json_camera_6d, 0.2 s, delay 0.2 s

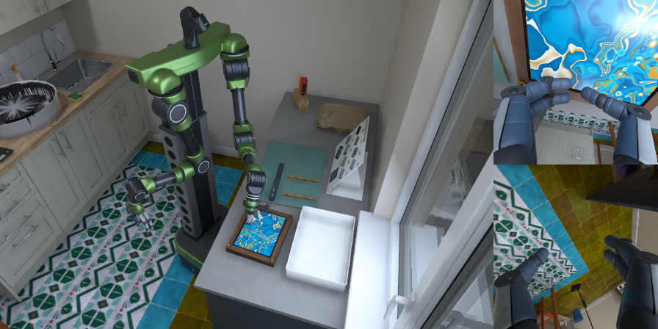R -503 301 1728, 21 89 41, 74 13 -66, 84, tips 0 -51 146, 12 50 147, -12 50 147. L 24 263 1743, 0 66 75, -26 73 -64, 12, tips 0 15 129, 12 -14 131, -12 -14 131. Base. Camera 1443, -3 -74 -67
{"right": {"position": [-0.503, 0.301, 1.728], "rotation": [0.635, -0.439, 0.635, 0.744, 0.128, -0.655], "gripper": 0.084, "thumb": [0.000, -0.051, 0.146], "index": [0.012, 0.050, 0.147], "middle": [-0.012, 0.050, 0.147]}, "left": {"position": [0.024, 0.263, 1.743], "rotation": [0.966, 0.194, -0.171, -0.259, 0.727, -0.636], "gripper": 0.012, "thumb": [0.000, 0.015, 0.129], "index": [0.012, -0.014, 0.131], "middle": [-0.012, -0.014, 0.131]}, "base": [0.000, 0.000, 0.000]}

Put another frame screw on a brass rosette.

{"right": {"position": [-0.503, 0.301, 1.728], "rotation": [0.635, -0.439, 0.636, 0.744, 0.128, -0.655], "gripper": 0.084, "thumb": [0.000, -0.051, 0.146], "index": [0.012, 0.051, 0.147], "middle": [-0.012, 0.050, 0.147]}, "left": {"position": [0.024, 0.262, 1.743], "rotation": [0.966, 0.194, -0.171, -0.259, 0.727, -0.636], "gripper": 0.012, "thumb": [0.000, 0.015, 0.129], "index": [0.012, -0.013, 0.131], "middle": [-0.012, -0.014, 0.131]}, "base": [0.002, 0.041, 0.000]}
